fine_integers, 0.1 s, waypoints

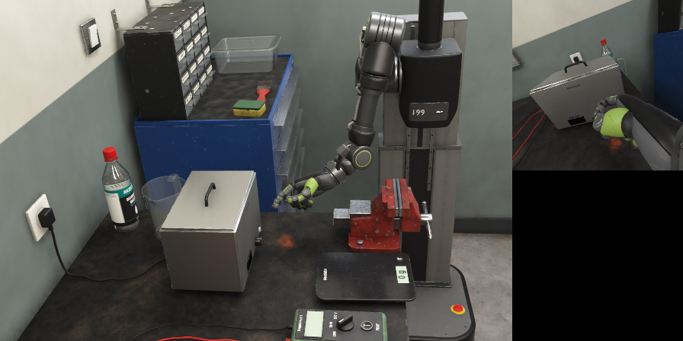R 466 -345 914, 82 -23 -52, -33 -94 -10, 0, tips 34 71 87, 30 104 107, 6 47 62, -12 43 57, -27 42 53. Camera 1613 -182 1668, -86 -19 -48, -16 98 -9
46612,-34482,91414,26251,-5272,14943,0,3363,7067,8702,2997,10397,10743,582,4694,6203,-1179,4346,5742,-2669,4232,5350

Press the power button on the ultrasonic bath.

45910,-35017,88679,26921,-6580,12724,0,3400,7079,8768,2999,10495,10711,580,4653,6192,-1180,4325,5791,-2672,4222,5436
